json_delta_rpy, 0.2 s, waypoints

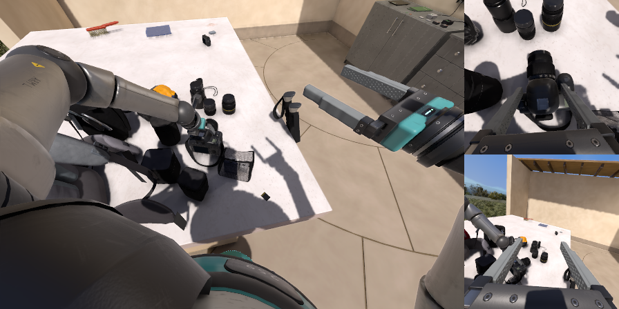R 381 -38 488, 61 79 -7, 79 -61 9, 80. L 495 320 114, 49 9 -87, 18 -98 0, 80. Camera 77 26 651, 53 20 -82, 36 -93 0

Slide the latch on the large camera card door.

{"right": {"position": {"x": 0.1, "y": 0.1, "z": -0.9}}, "left": {"position": {"x": 3.8, "y": 1.4, "z": -20.0}, "rotation": {"roll": -0.8, "pitch": -0.3, "yaw": 0.4}}}
